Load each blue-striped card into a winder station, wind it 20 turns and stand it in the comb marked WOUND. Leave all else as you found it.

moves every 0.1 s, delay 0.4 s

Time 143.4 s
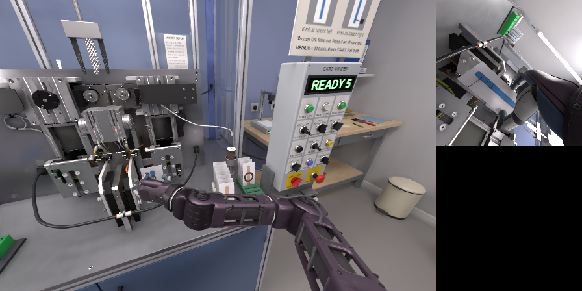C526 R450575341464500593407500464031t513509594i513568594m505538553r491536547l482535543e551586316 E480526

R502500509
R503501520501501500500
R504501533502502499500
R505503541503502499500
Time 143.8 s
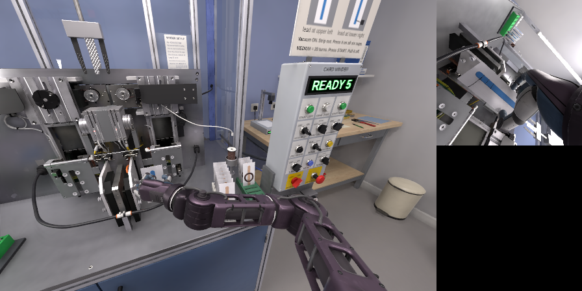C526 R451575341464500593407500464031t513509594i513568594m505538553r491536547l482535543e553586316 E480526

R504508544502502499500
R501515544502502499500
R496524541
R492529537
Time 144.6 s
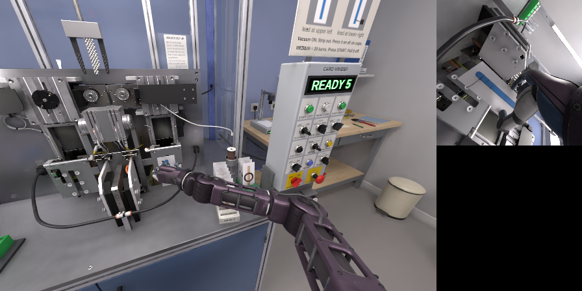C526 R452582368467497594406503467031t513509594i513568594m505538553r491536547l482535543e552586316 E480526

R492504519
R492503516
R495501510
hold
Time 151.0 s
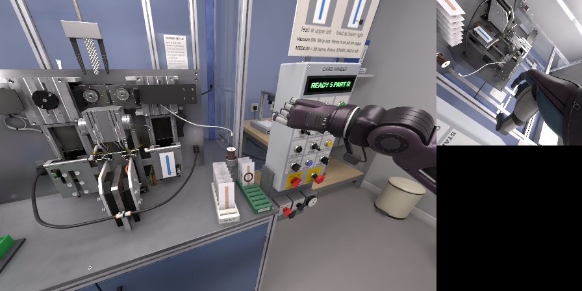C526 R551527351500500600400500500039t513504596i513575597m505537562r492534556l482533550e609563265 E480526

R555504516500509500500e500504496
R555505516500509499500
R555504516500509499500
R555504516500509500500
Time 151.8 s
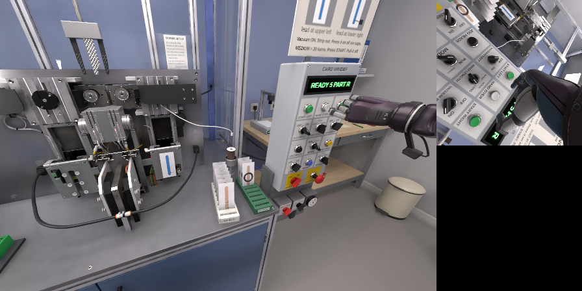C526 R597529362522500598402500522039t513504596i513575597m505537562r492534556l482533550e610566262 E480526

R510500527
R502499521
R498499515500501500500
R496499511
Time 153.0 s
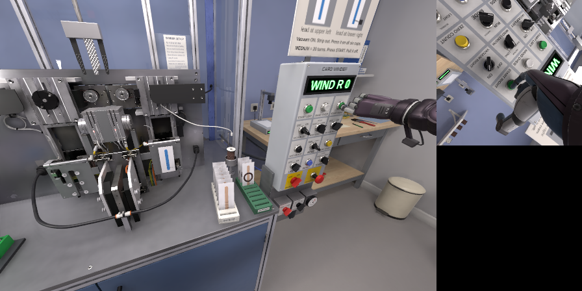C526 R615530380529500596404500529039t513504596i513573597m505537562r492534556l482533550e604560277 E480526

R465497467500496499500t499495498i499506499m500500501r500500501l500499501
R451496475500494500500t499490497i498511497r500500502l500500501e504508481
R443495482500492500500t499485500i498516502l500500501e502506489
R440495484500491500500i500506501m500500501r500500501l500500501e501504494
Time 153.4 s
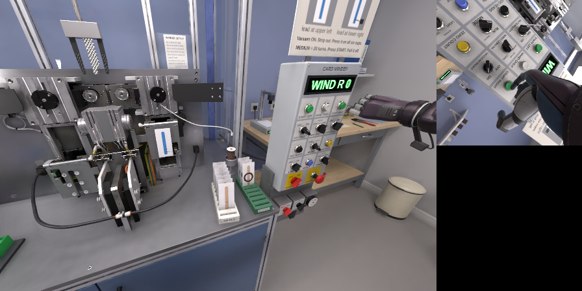C526 R614530371530500595405500530022t513515596i514562595m505537560r492534554l482533549e608563267 E480526

R440495483499491500500
R440495483499491500500i500501500
R439495483500491500500
R440495484500491500500
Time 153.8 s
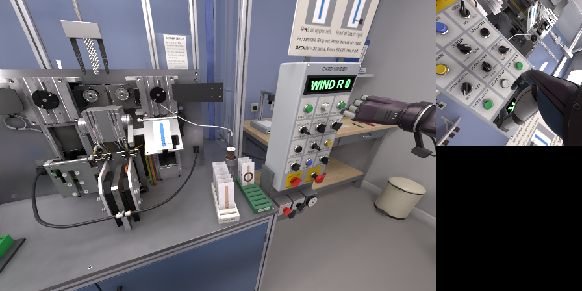C526 R596529362523500597403500523033t513508593i512571594m505537562r492534555l482533549e610566261 E480526

R441498485500491500500
R441500487500491500500
R442505490500492500500
R444509492500492500500
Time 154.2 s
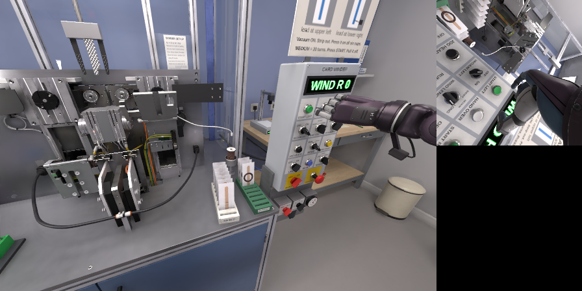C526 R575527356513500599401500513036t512506594i513572595m505537562r492534556l482533550e610565261 E480526

R444515495500492500500
R445519498500493500500
R446524501500493500500
R446527503500493500500
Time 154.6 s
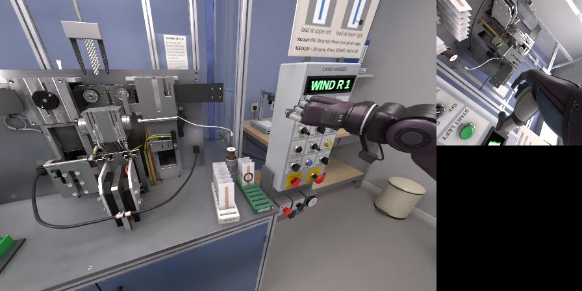C526 R549528350501500600400500501036t512506594i513572595m505537562r492534556l482533550e609563267 E480526

R447530504500493500500
R447531504500494500500
R447531504500494499500e479501534
R447531504500494499500e475503536
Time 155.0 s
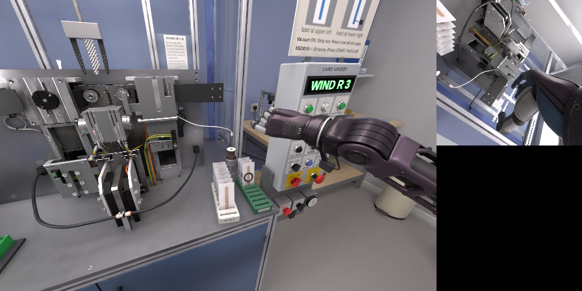C526 R528536350491500600400500491036t512506594i513572595m505537562r492534556l482533550e605561277 E480526

R447530504501494500500
R448530504500494500500
R448530504500494500500
R448530504500494500500
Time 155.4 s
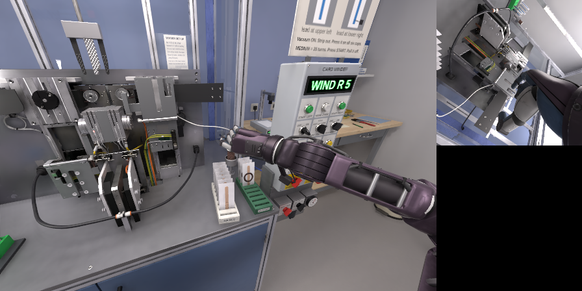C526 R507549351482500598402500482036t512506594i513572595m505537562r492534556l482533550e596561291 E480526

R449530504500494500500
R452528504500494500500
R461522502500495500500
R472516501500496500500
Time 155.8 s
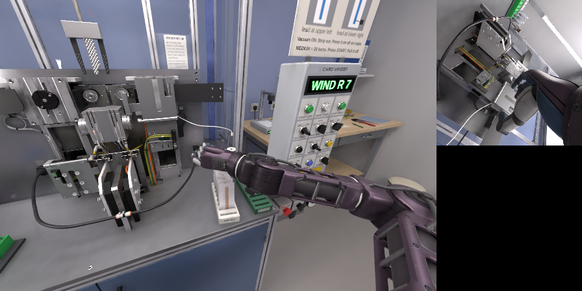C526 R486561353474500597403500474036t512506594i513572595m505537562r492534556l482533550e582568305 E480526

R485509500
hold
R499499498
hold
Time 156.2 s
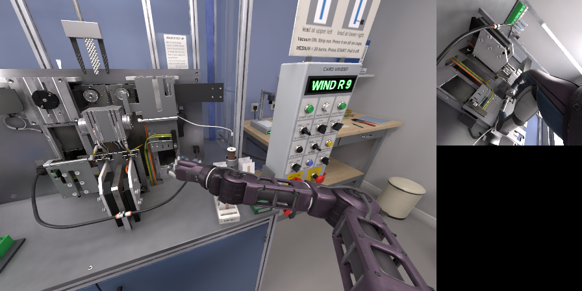C526 R468571355467500595405500467036t512506594i513572595m505537562r492534556l482533550e569576312 E480526

R499499499
hold
hold
hold
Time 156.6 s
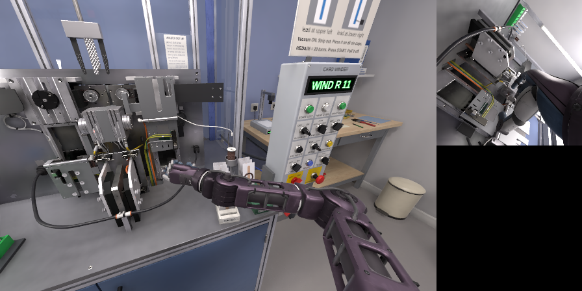C526 R466573355466500594406500466036t512506594i513572595m505537562r492534556l482533550e568576313 E480526

hold
hold
hold
hold
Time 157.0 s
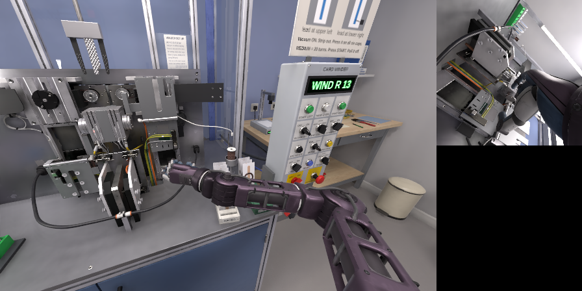C526 R466573355466500594406500466036t512506594i513572595m505537562r492534556l482533550e568576313 E480526

hold
hold
hold
hold
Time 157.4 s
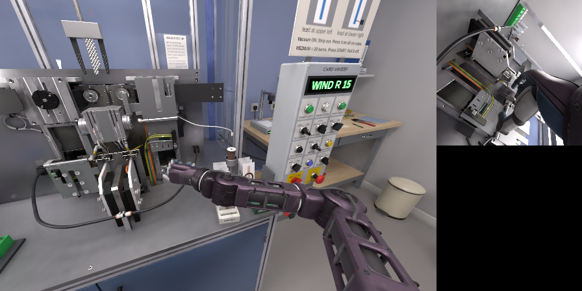C526 R466573355466500594406500466036t512506594i513572595m505537562r492534556l482533550e568576313 E480526

hold
hold
hold
hold
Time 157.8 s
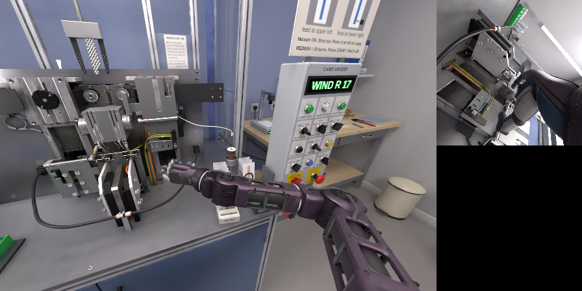C526 R466573355466500594406500466036t512506594i513572595m505537562r492534556l482533550e568576313 E480526

hold
hold
hold
hold
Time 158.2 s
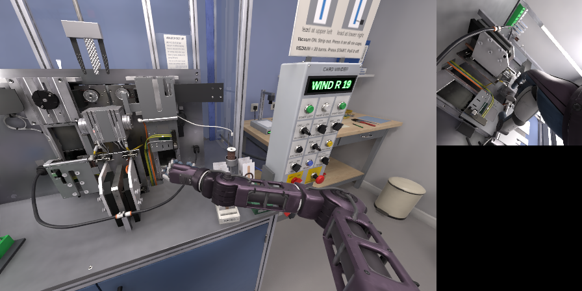C526 R466573355466500594406500466036t512506594i513572595m505537562r492534556l482533550e568576313 E480526

hold
hold
hold
hold
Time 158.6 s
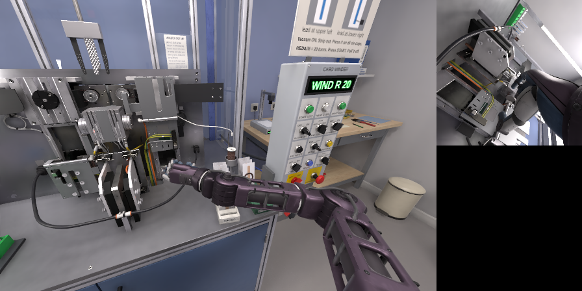C526 R466573355466500594406500466036t512506594i513572595m505537562r492534556l482533550e568576313 E480526

hold
hold
hold
hold
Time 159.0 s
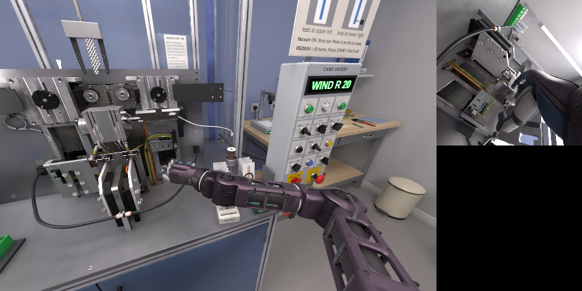C526 R466573355466500594406500466036t512506594i513572595m505537562r492534556l482533550e568576313 E480526

hold
hold
hold
hold
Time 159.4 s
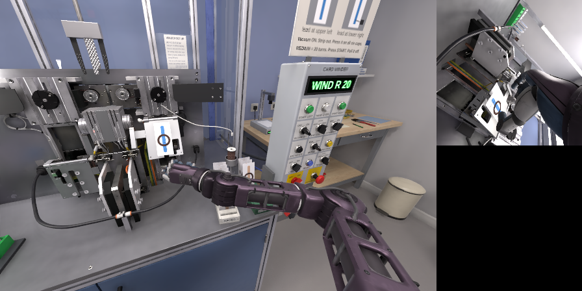C526 R466573355466500594406500466036t512506594i513572595m505537562r492534556l482533550e568576313 E480526

hold
hold
hold
hold
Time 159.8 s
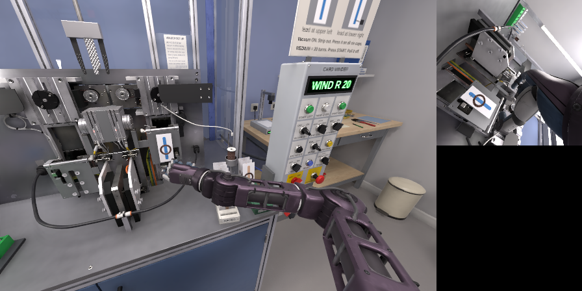C526 R466573355466500594406500466036t512506594i513572595m505537562r492534556l482533550e568576313 E480526

hold
hold
hold
R494504507
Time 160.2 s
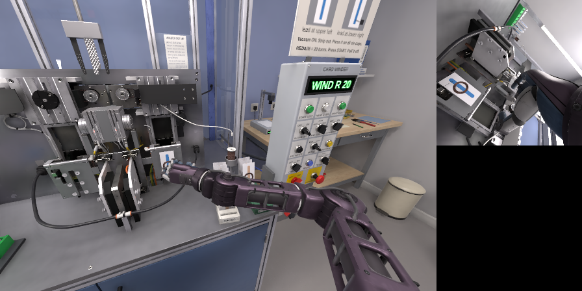C526 R466573355466500594406500466036t512506594i513572595m505537562r492534556l482533550e568576313 E480526

R487510516
R479516526
R474519532
R472521536
R473520536
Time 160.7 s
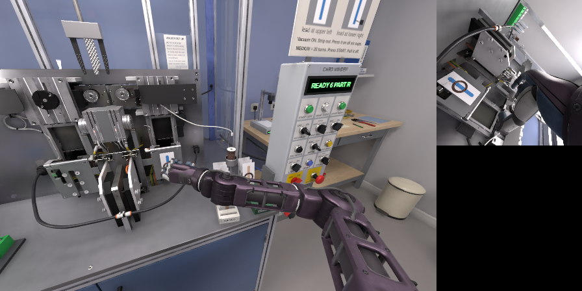C526 R464574357466500594406500466036t512506594i513572595m505537562r492534556l482533550e567577313 E480526

R478516532
R483511528
R487507525
R489504524
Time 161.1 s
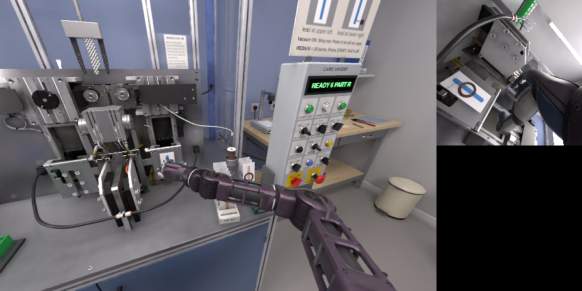C526 R453582372466501594406500466036t512506594i513572595m505537562r492534556l482533550e552583317 E480526

R490503523
R491502519
R495501511
hold
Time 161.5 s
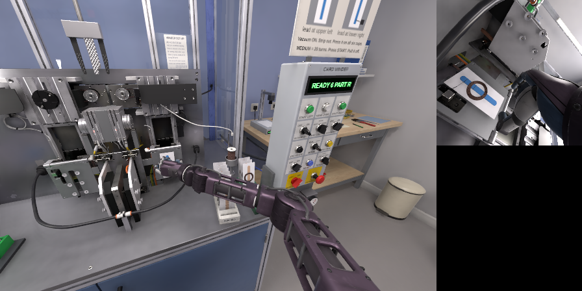C526 R448586384466500594406500466036t512506594i513572595m505537562r492534556l482533550e542584318 E480526

hold
hold
hold
hold
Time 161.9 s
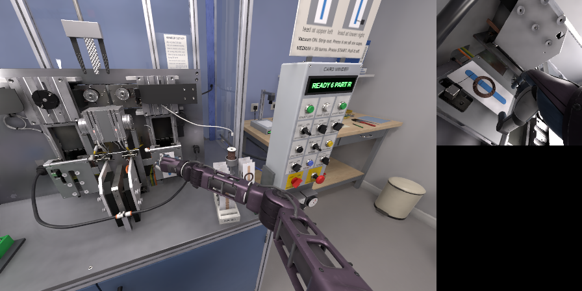C526 R446587389466500594406500466036t512506594i513572595m505537562r492534556l482533550e537583319 E480526

hold
R497500503501500501500
R494500507
R494500507500500501500
R496499506
R497499505
R497499504
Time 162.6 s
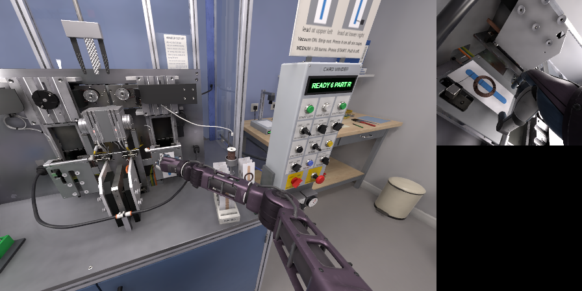C526 R445587390466500594406499466036t512506594i513572595m505537562r492534556l482533550e535584319 E480526

R498500502
hold
hold
Ri500499500
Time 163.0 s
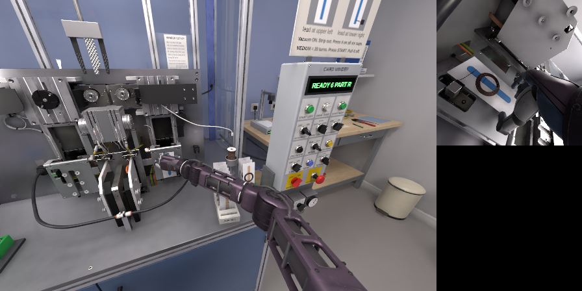C526 R444587393466500594406498466036t512506594i513573595m505537562r492534556l482533550e532583319 E480526

hold
R499499499
Rt500501500i500497500
Rt501505500i501494499m500500499r500500499l500500499
Rt501507500i501493499m500500497r500500497l501500498
Rt500506500i500495500
Ri500496500m500500497l501500498
Rm500500497r500500498l500500498
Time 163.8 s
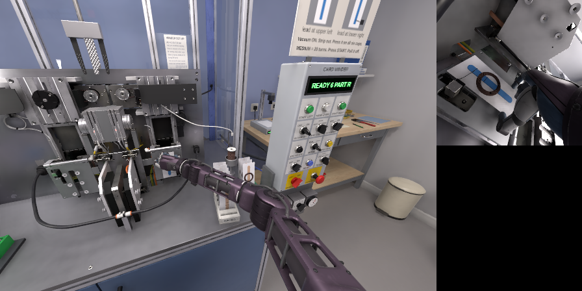C526 R443587394466500594406498466036t512506594i512572594m505537562r492534556l482533550e531583319 E480526

Rr500500498l500500498
hold
R499500500500501500500m500500498r500500498l500501498
R499500499
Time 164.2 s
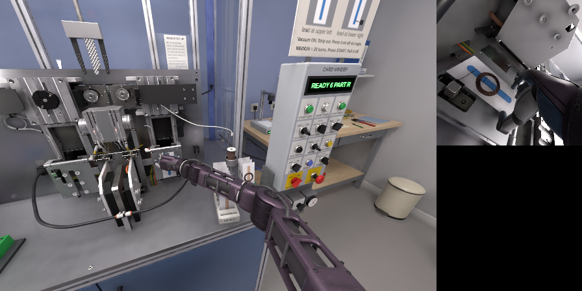C526 R443587394466500594406498466034t512507594i512570594m505537558r492534553l483533547e532583319 E480526

R500500498500502500500
R500499499500503500500
R500499498500504500500t501504499i501496499m500501499r500501498l500501499
R500499498501504500500m500501498
R499499498501503500500l500501498
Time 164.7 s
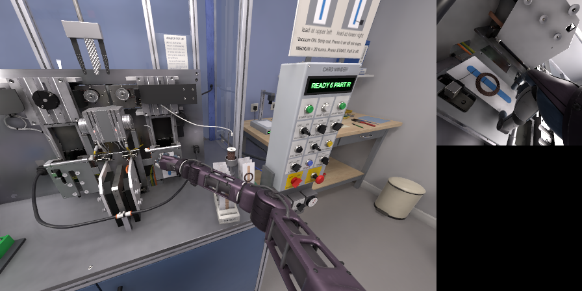C526 R443587393467500594406498467032t512509594i512569594m505537556r492534550l482534545e532584319 E480526

R500500498500503500500r500501499
R499499497500503500500t500504498i500495498m500500499
R499499496
R499499495
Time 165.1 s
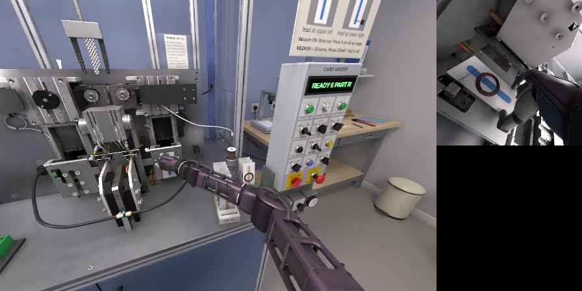C526 R444587393472499596404498472031t513510594i513569593m505538554r492535548l482535544e532585318 E480526

R501499495500498500500
R502499495500497500500
R502499495500496500500
R501499495500496500500
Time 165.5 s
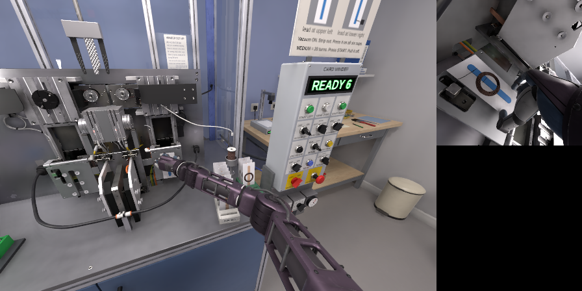C526 R444587392475500597403498475032t513509593i513569593m505538553r492536548l482535543e532586318 E480526

R501499495500496500500
R502498491500496500500
R504496485
R509492476500499499500
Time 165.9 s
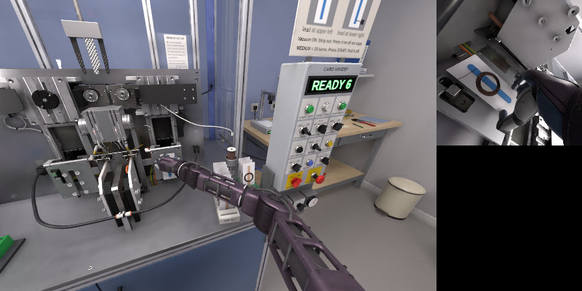C526 R445588391471500596404498471032t513509592i513569593m505538553r492536548l482535543e535585318 E480526

R516487466
R524481460501499499500
R531476460e547480495
R536475461500500499500e548478492
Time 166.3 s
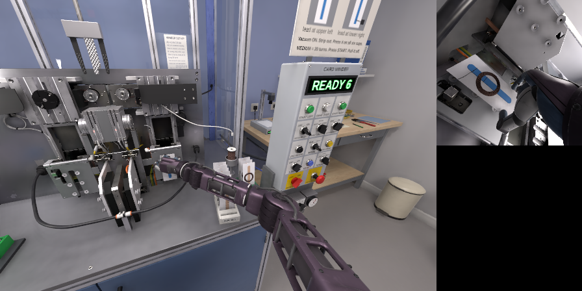C526 R446587386467500594406498467032t513509592i513569593m505538553r492536548l482535543e541585318 E480526

R538479461e546483488
R539487460e546491483
R539494460e545497479
R535498464e538498479
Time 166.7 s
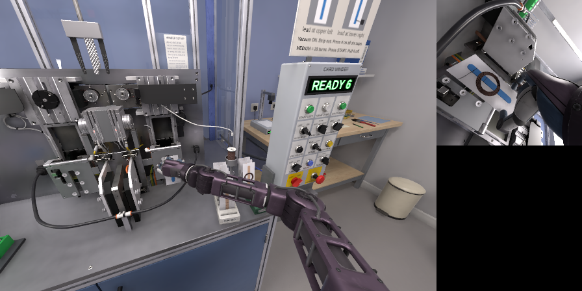C526 R456579372466499594406500466032t513509592i513569592m505538553r492536548l482535543e558578316 E480526

R527500471
R516500481
hold
hold
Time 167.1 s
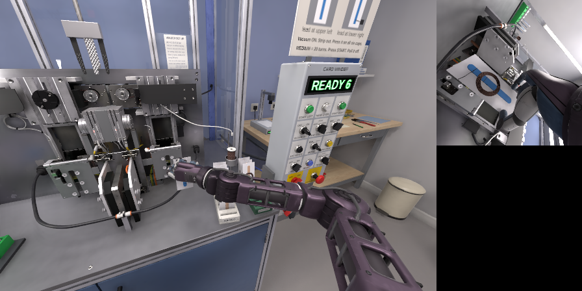C526 R472575356466500594406500466032t513509592i513569592m505538553r492536548l482535543e575576309 E480526

R499500500
hold
hold
hold
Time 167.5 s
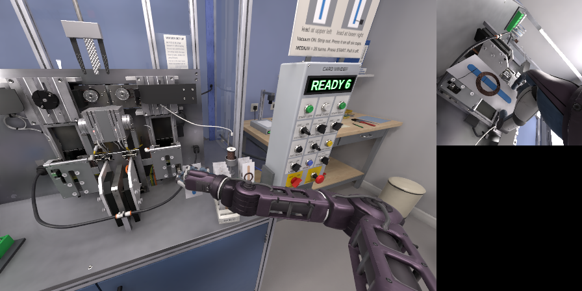C526 R478574350466500594406500466032t513509592i513569592m505538553r492536548l482535543e580576306 E480526

B500502500
B500506500
B499513500
B499521500
B499528500
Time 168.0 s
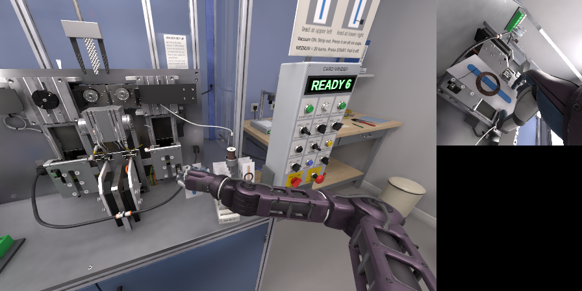C526 R478575350466500594406500466032t513509592i513569592m505538553r492536548l482535543e579576306 E480526

B498534500
B498540500
B498546500
B497551500
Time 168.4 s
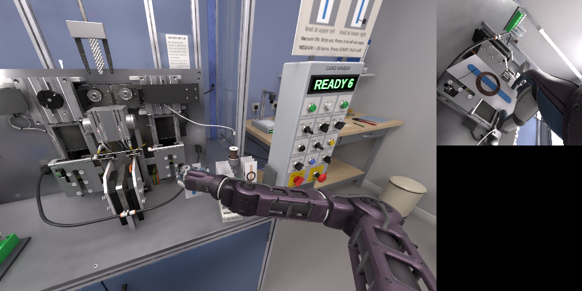C526 R477574350466500594406500466032t513509592i513569592m505538553r492536548l482535543e577576305 E480526

B497557500
B497560500
B497563499
B496566499
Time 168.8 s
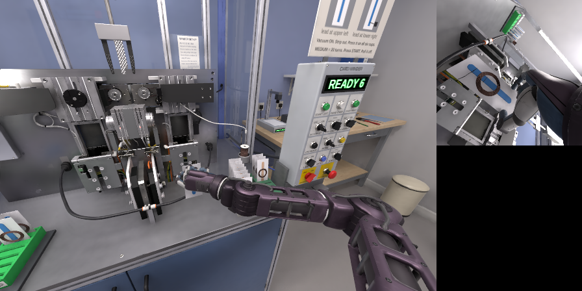C526 R477575350466500594406500466032t513509592i513569592m505538553r492536548l482535543e576576304 E480526

B496568500
B496570500
B497571500
B497572500
